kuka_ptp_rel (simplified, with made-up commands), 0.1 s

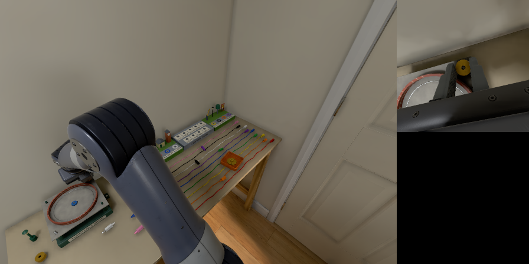R joints -16 36 83 -12 34 23, 617 136 868, 47 1 -88, 3 -100 0, 24. Torso joints 390. Base. Camera 6 97 1428, 59 -52 -62, -66 -75 0

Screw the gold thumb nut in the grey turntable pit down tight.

PTP_REL {A1 -1.63, A2 1.26, A3 -2.09, A4 -4.79, A5 4.37, A6 12.86}
GRIP(13.5)
